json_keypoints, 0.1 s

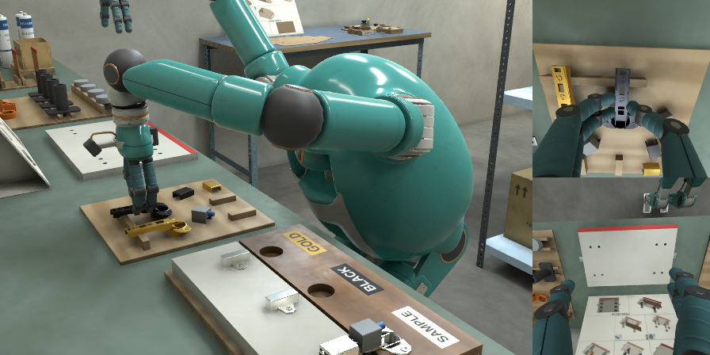R 422 -439 291, 0 0 -100, 0 100 0, 126, tips 0 -75 146, 12 74 147, -12 74 147. L 561 68 35, -1 0 -100, -3 -100 0, 13, tips 0 15 144, 12 -15 146, -12 -15 146. Base. Camera 867 1034 447, -47 -81 -35, -86 51 -2
{"right": {"points": [421.7, -438.6, 410.6, 421.7, -511.6, 290.6, 421.9, -365.5, 290.6], "thumb": [0.0, -74.9, 145.6], "index": [11.5, 73.6, 146.7], "middle": [-11.5, 73.6, 146.7]}, "left": {"points": [561.9, 68.2, 155.2, 560.7, 51.7, 35.2, 561.8, 84.7, 35.2], "thumb": [0.0, 15.4, 144.3], "index": [11.5, -14.7, 145.6], "middle": [-11.5, -14.5, 145.9]}, "base": [0.0, 0.0, 0.000]}

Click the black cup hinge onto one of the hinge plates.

{"right": {"points": [421.4, -438.6, 410.7, 421.5, -511.6, 290.7, 421.7, -365.5, 290.7]}, "left": {"points": [560.7, 72.3, 182.2, 559.7, 62.2, 62.2, 560.4, 82.1, 62.2], "thumb": [0.0, 1.7, 138.5], "index": [11.5, -3.9, 141.7], "middle": [-11.5, -3.4, 141.9]}, "base": [0.1, 0.0, 0.000]}
